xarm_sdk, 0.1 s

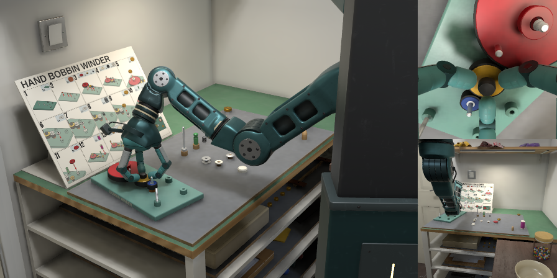R 200 506 47, 0 3 -100, 75 -66 -2, 25, tips 0 -21 137, 18 11 137, -18 10 136. Base. Camera -954 266 664, 91 6 -40, 6 -100 -2
arm.set_servo_cartesian([199.9, 506.4, 47.0, -179.1, -1.4, 48.4])
arm.set_gripper_position(146)
arm.move_thumb(0.0, -21.0, 136.6)
arm.move_index(18.3, 10.6, 136.6)
arm.move_middle(-18.0, 10.4, 136.0)
base.move(0.0, 0.0, 0.0)

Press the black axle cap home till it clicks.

arm.set_servo_cartesian([199.9, 506.6, 56.9, -179.1, -1.4, 48.4])
arm.set_gripper_position(147)
arm.move_thumb(0.0, -20.9, 136.6)
arm.move_index(18.4, 11.0, 136.8)
arm.move_middle(-18.2, 10.4, 136.0)
